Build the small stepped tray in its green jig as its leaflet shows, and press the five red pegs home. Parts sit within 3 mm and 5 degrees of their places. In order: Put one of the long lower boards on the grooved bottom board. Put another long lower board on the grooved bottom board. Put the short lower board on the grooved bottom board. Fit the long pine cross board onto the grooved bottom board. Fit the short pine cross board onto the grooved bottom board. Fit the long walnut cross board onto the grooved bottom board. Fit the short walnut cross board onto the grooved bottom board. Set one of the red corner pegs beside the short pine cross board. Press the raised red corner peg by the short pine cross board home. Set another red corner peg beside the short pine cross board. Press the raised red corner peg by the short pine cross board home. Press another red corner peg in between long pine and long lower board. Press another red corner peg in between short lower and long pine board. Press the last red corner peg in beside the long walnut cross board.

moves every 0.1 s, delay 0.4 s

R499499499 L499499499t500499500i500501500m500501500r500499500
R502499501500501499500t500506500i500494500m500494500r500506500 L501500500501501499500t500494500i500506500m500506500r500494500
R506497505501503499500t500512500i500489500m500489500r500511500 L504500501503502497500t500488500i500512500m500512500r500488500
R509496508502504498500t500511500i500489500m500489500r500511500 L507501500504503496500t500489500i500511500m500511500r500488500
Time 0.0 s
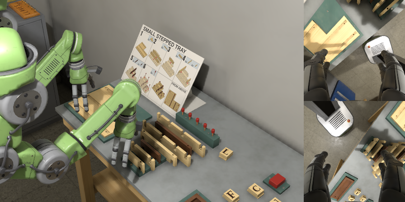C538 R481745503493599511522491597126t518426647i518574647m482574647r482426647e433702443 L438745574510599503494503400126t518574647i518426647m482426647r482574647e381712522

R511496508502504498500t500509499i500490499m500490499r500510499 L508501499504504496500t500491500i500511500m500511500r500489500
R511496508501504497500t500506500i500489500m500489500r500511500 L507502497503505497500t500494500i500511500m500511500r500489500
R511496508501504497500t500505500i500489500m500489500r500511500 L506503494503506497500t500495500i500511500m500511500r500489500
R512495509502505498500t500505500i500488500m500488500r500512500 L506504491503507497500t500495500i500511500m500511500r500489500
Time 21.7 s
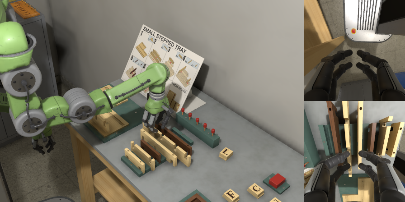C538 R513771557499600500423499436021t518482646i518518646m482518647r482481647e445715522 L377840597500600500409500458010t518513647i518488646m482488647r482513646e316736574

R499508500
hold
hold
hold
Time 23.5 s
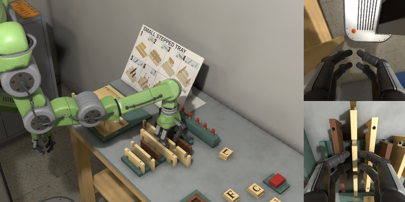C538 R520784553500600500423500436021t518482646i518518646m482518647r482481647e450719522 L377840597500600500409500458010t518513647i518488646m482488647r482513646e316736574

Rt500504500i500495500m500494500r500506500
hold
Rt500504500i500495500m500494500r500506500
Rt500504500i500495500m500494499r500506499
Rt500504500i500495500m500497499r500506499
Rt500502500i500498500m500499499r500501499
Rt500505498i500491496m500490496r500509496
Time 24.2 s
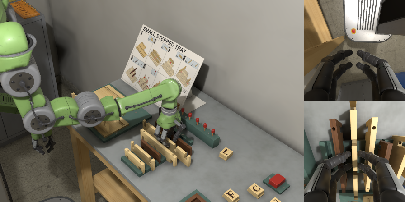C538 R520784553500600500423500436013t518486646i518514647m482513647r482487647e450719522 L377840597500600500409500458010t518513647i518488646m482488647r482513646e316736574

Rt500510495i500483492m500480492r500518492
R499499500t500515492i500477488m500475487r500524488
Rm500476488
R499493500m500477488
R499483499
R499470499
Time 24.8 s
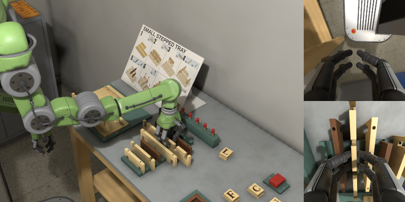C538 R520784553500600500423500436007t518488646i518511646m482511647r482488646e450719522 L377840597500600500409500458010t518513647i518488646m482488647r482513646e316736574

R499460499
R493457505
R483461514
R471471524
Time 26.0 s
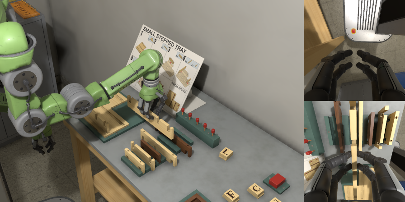C538 R499761571501600500423500436006t518489646i518511646m482511646r482489646e436714527 L377840598500600500409500458010t518513647i518488646m482488647r482513646e316736574

R457500535e487502512
R457499535
R457500535
R458504534
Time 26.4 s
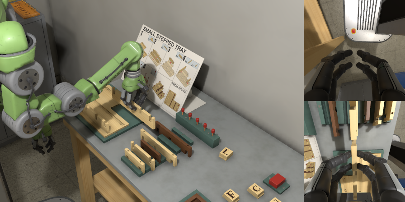C538 R481761586500600500423500436006t518489646i518511646m482511646r482489646e429715531 L377840597500600500409500458010t518513647i518488646m482488647r482513646e316736574

R460511533
R468522526
R481531515
R492534505
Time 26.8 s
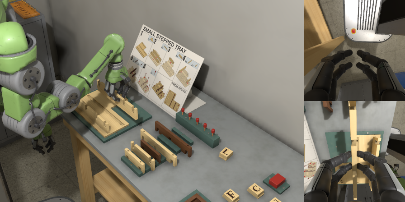C538 R463761600500600500423500436006t518489646i518511646m482511646r482489646e424716537 L377840598500600500409500458010t518513647i518488646m482488647r482513646e316736574

R498530500
R500520499
hold
R500501499
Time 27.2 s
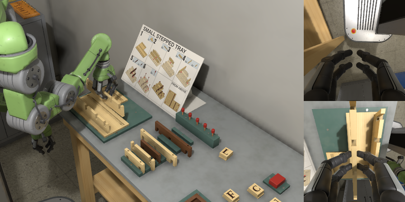C538 R452771610500600499423499436006t518489646i518511646m482511646r482489646e422721540 L377840598500600500409500458010t518513647i518488646m482488647r482513646e316736574

hold
hold
hold
hold
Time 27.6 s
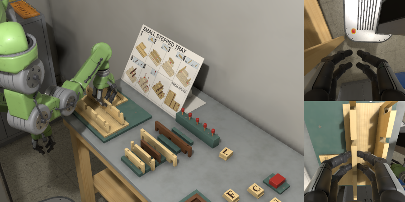C538 R452778610500600500423500436006t518489646i518511646m482511646r482489646e421724540 L377840598500600500409500458010t518513647i518488646m482488647r482513646e316736574

R501499499
hold
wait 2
R500500498501500500500
R500501498
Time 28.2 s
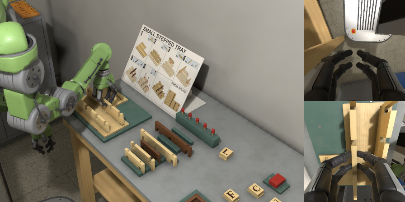C538 R452778610500600500423500436006t518489646i518511646m482511646r482489646e421724540 L377840598500600500409500458010t518513647i518488646m482488647r482513646e316736574

R500502499501499500500
R500503499
R500503499
R500503499
R500503500
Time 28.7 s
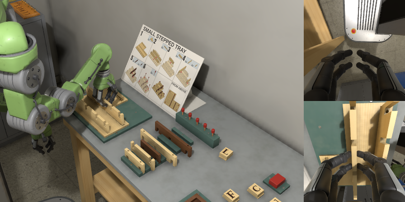C538 R452779610500600501423500436006t518489646i518511646m482511646r482489646e421725539 L377840598500600500409500458010t518513647i518488646m482488647r482513646e316736574

R500504499
R500503499
hold
hold
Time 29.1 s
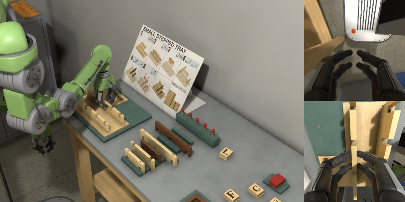C538 R452781610500600501424501435006t518489646i518511646m482511646r482489646e421725539 L377840598500600500409500458010t518513647i518488646m482488647r482513646e316736574

R500499499
hold
hold
hold
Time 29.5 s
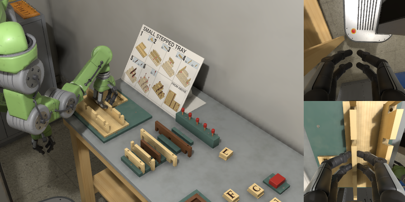C538 R452781610500600501424501435006t518489646i518511646m482511646r482489646e421726539 L377840597500600500409500458010t518513647i518488646m482488647r482513646e316736574

Rt500508497i500487494m500486494r500514494
Rt500501499i500498499m500497499r500503499
Rt500499500i500501500m500501500r500499500
Rt500499500i500501500m500501500r500499500
Rt500498500i500501500m500502500r500498500
Rt500498500i500502500m500502500r500498500
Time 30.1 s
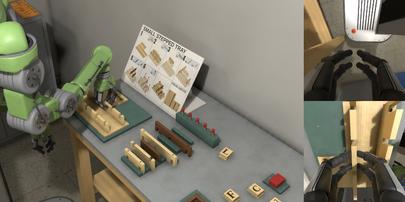C538 R452781610500600501424501435009t518488646i518512646m482512647r482488647e421726539 L377840598500600500409500458010t518513647i518488646m482488647r482513646e316736574

Rt500496500i500504500m500504500r500496500
Rt500498500i500503500m500503500r500497500
R500500499t500498500i500503500m500503500r500497500
hold
R500496499m500502500
R500487499t500499501i500501500
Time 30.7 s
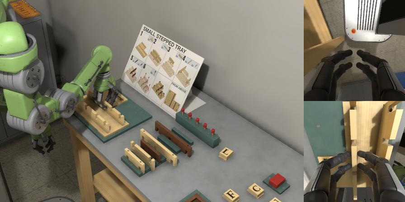C538 R452781610500600501424501435017t518483646i518516646m482516647r482484647e421726539 L377840598500600500409500458010t518513647i518488646m482488647r482513646e316736574

R502478495
R508474484
R515477472
R522485460
R527494453
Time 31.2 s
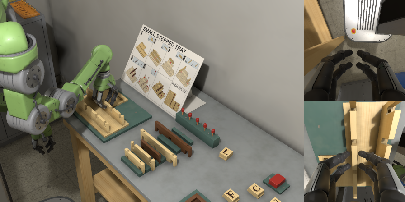C538 R452778610500600501424501435020t518482647i518518646m482518647r482482647e421724539 L377840598500600500409500458010t518513647i518488646m482488647r482513646e316736574

R529499450
R529500450
R528501450
R528501450
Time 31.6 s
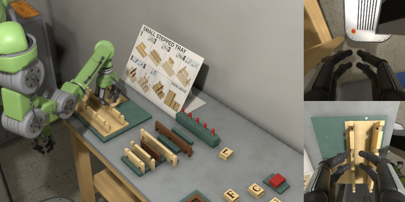C538 R459770598500600502424501435021t518482647i518518646m482519647r482482647e422723529 L377840598500600500409500458010t518513647i518488646m482488647r482513646e316736574

R528501450
R528501450498501500500
R529500451
R529501451
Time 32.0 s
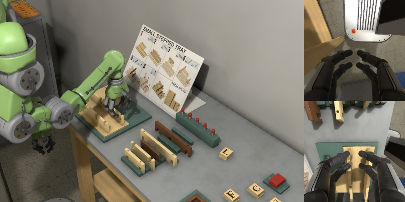C538 R471770577500600502424501435021t518482647i518518646m482519647r482482647e421723519 L377840597500600500409500458010t518513647i518488646m482488647r482513646e316736574

R528502451
R526504453
R523510459
R518516468
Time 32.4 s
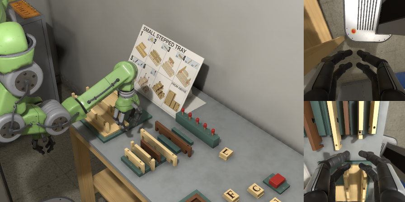C538 R483770557499600501423500436021t518482647i518518646m482519647r482482647e421722513 L377840597500600500409500458010t518513647i518488646m482488647r482513646e316736574

R510520482
R504519493
R500511499
hold
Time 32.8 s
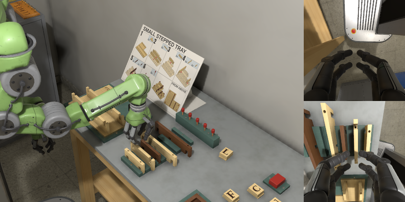C538 R493773539499600501423500436021t518482647i518518646m482519647r482482647e424723510 L377840597500600500409500458010t518513647i518488646m482488647r482513646e316736574

hold
hold
R500500500
hold
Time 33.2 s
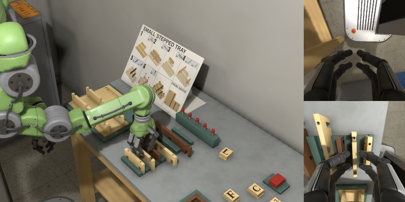C538 R495779536499600501423500436021t518482647i518518646m482519647r482482647e424725510 L377840597500600500409500458010t518513647i518488646m482488647r482513646e316736574

hold
R499500500
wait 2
R500505500
R500510500
R499512500
R499510500
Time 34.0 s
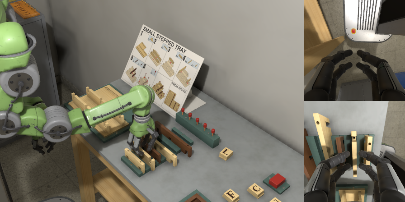C538 R495779536500600500423500436021t518482647i518518646m482519647r482482647e423725509 L377840597500600500409500458010t518513647i518488646m482488647r482513646e316736574

hold
hold
hold
R500500500
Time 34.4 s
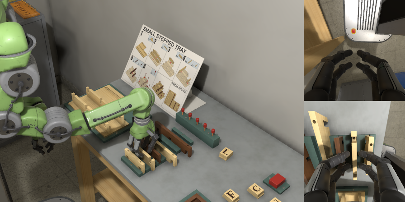C538 R495783536499600500423500436021t518482647i518518646m482519647r482482647e423727509 L377840597500600500409500458010t518513647i518488646m482488647r482513646e316736574

Rt500504500i500497500m500496500r500503500
Rt500506500i500495500m500494500r500505500
Rt500506500r500505500
Rt500506500i500495500m500494500r500506500
Rt500506500i500495500m500494500r500506500
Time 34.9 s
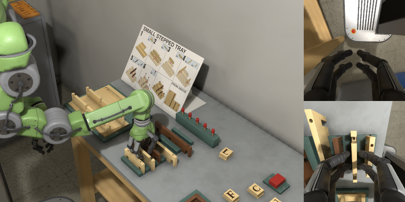C538 R495784537500600500423500436020t518482647i518518646m482519647r482482647e423727509 L377840597500600500409500458010t518513647i518488646m482488647r482513646e316736574

Rt500501499i500499500m500499499r500506500
Rt500507496i500491496m500490495r500508496
Rt500513494i500482492m500481491r500516492
R500498500t500517492i500476488m500474487r500522488
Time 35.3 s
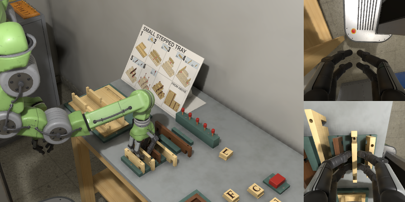C538 R495784537500600500423500436010t518488648i518514647m482513648r482487647e423727509 L377840597500600500409500458010t518513647i518488646m482488647r482513646e316736574

R500488500
R499477500m500476488
R499465500
R498459502
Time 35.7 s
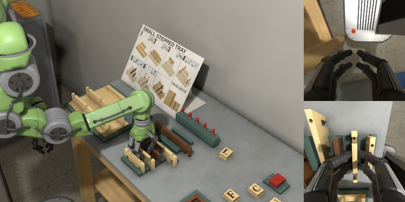C538 R495784537500600500423500436007t518490647i518513647m482512647r482489647e423727509 L377840597500600500409500458010t518513647i518488646m482488647r482513646e316736574

R495459514e505486506
R490466528e506490510
R486479542
R483490550
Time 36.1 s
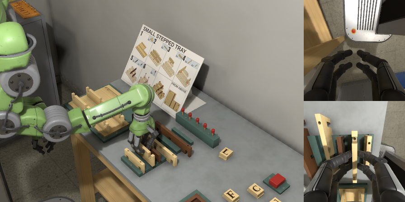C538 R495773537500600501423501436006t518490647i518512646m482512646r482489647e424722510 L377840597500600500409500458010t518513647i518488646m482488647r482513646e316736574

R481498553
R481499553
R481500552
R481500552
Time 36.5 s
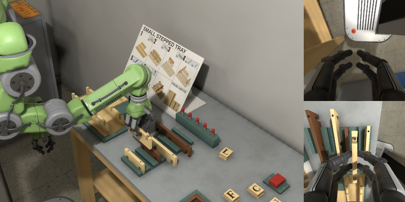C538 R490762549500600500423500436006t518490647i518512646m482512646r482489647e425719515 L377840597500600500409500458010t518513647i518488646m482488647r482513646e316736574

R481499553
R481499553
R482499553
R482500553e504494531
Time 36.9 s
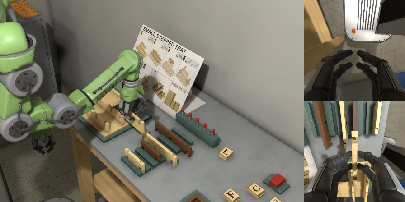C538 R483761571500600500423500436006t518490647i518512646m482512646r482489647e428720524 L377840597500600500409500458010t518513647i518488646m482488647r482513646e316736574

R482500552
R481499552
R481499552
R481499552
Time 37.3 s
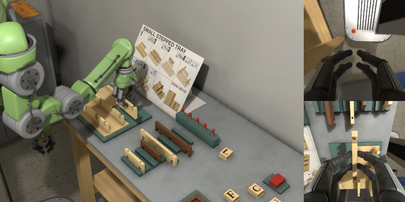C538 R475761593499600499423499436006t518490647i518512646m482512646r482489647e430718537 L377840598500600500409500458010t518513647i518488646m482488647r482513646e316736574

R481500553
R482500552
R483507550
R484515546
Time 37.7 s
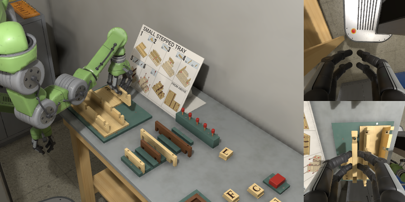C538 R467761615499600499423499436006t518490647i518512646m482512646r482489647e431714552 L377840598500600500409500458010t518513647i518488646m482488647r482513646e316736574

R489527532
R494533516
R498533504
R500525500
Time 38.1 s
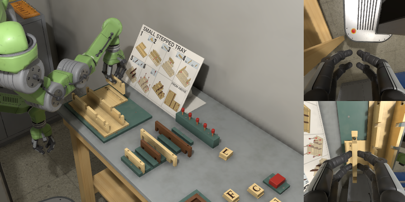C538 R460764636499600499423499436006t518490647i518512646m482512646r482489647e431707568 L377840598500600500409500458010t518513647i518488646m482488647r482513646e316736574

R500515499
hold
hold
hold
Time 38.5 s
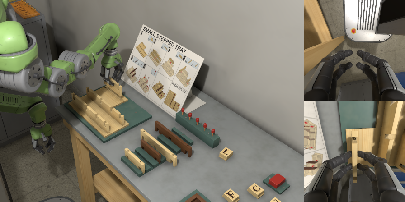C538 R457776643499600499423499436006t518490647i518512646m482512646r482489647e431707571 L377840598500600500409500458010t518513647i518488646m482488647r482513646e316736574

hold
hold
R500499498
R500499497m500477489r500522488
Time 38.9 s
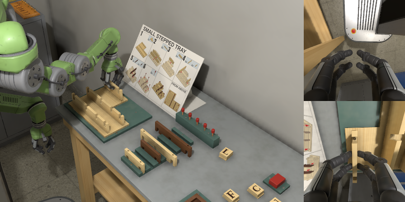C538 R457779643500600500423500436006t518490647i518512646m482512646r482489647e431708571 L377840598500600500409500458010t518513647i518488646m482488647r482513646e316736574

R500499498
hold
hold
hold
R500499498500499500500
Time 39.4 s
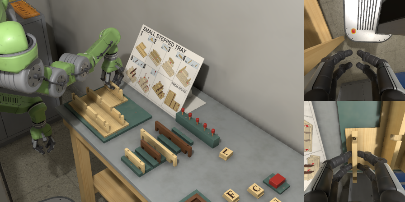C538 R458779643500600500423500436006t518490647i518512646m482512646r482490646e431708571 L377840598500600500409500458010t518513647i518488646m482488647r482513646e316736574

R500500498
R501502499500499501500
R500503499
R500502499500499500500
R499503499
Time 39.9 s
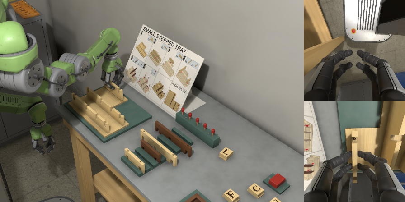C538 R458779643500600500424500435006t518490647i518512646m482512646r482490646e431708571 L377840598500600500409500458010t518513647i518488646m482488647r482513646e316736574

R499503499
R499503499
R500502499
hold
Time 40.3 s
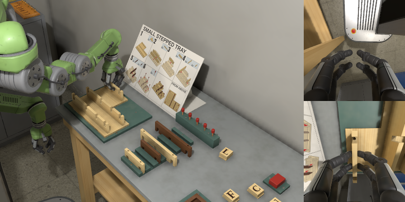C538 R458781643499600500424499435006t518490647i518512646m482512646r482490646e431708572 L377840598500600500409500458010t518513647i518488646m482488647r482513646e316736574

hold
Rt500512495i500482492m500482493r500517492
Rt500504499i500494498m500494498r500506498
Rt500499500i500501500m500501500r500499500
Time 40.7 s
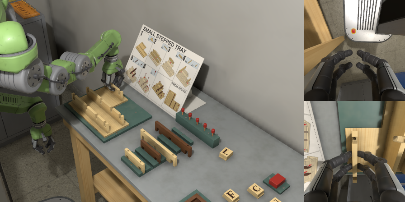C538 R458781643499600500424499435006t518490646i518512646m482512646r482490646e432708572 L377840598500600500409500458010t518513647i518488646m482488647r482513646e316736574

Rt500499500i500501500m500501500r500499500
Rt500498500i500501500m500501500r500499500
Rt500498500i500502500m500502500r500498500
Rt500495500i500504500m500504500r500495500
Ri500504500
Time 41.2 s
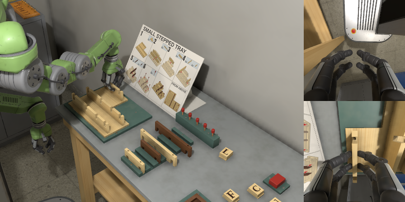C538 R458781643499600500424499434010t518488647i518514647m482514647r482488647e432708572 L377840598500600500409500458010t518513647i518488646m482488647r482513646e316736574

Ri500502500
hold
R499497499i500499500
R499488499
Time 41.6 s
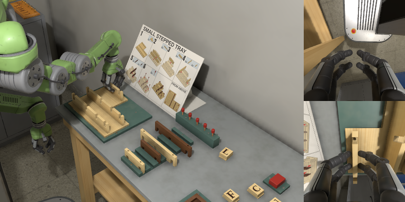C538 R458782643499600500424499435018t518484647i518518647m482517647r482484647e432708572 L377840598500600500409500458010t518513647i518488646m482488647r482513646e316736574

R500478497500501500500
R504472490500507500500
R509472482500515500500
R515481472500524500500
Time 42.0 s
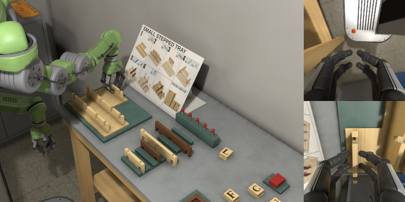C538 R458780643499600500424499435019t518483647i518518647m482518647r482483647e431708571 L377840598500600500409500458010t518513647i518488646m482488647r482513646e316736574

R519492465499530500500
R521499462499533500500
R521500462499534500500
R521500462499534501500
